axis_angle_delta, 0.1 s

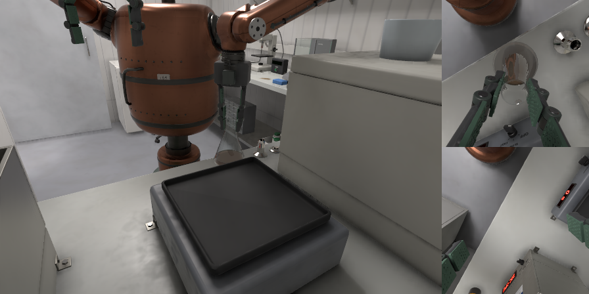R 501 98 364, 0 0 -100, 0 100 0, 138. L 292 328 134, 0 0 -100, 0 100 0, 35. Camera 990 493 409, -86 -24 -45, -28 96 1

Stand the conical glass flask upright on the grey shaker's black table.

right position: 0.0 0.0 0.0
left position: 0.0 0.0 0.1; rotation: 0.57 0.81 0.15 0.1; gripper: 0.0
